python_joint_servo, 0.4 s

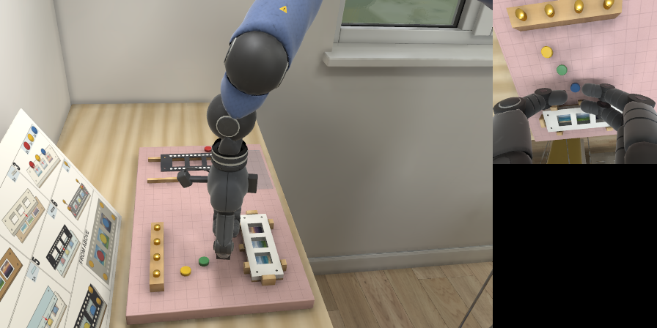R joints 117 11 -128 101 -54 20 -96, 751 21 919, 0 0 -100, 7 -100 0, 21, tips 0 -23 158, 15 20 160, -15 20 160. Torso joints 661. Camera 691 642 1502, 4 -84 -55, -99 -9 6
arm.servo_j([2.040, 0.192, -2.227, 1.766, -0.947, 0.341, -1.678])
arm.gripper.move(0.021)
arm.move_thumb(0.000, -0.023, 0.158)
arm.move_index(0.015, 0.020, 0.160)
arm.move_middle(-0.015, 0.020, 0.160)
torso.move(0.661)

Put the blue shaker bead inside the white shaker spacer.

arm.servo_j([2.037, 0.192, -2.229, 1.766, -0.946, 0.337, -1.677])
arm.gripper.move(0.020)
arm.move_thumb(0.000, -0.022, 0.159)
arm.move_index(0.015, 0.021, 0.160)
arm.move_middle(-0.015, 0.021, 0.160)
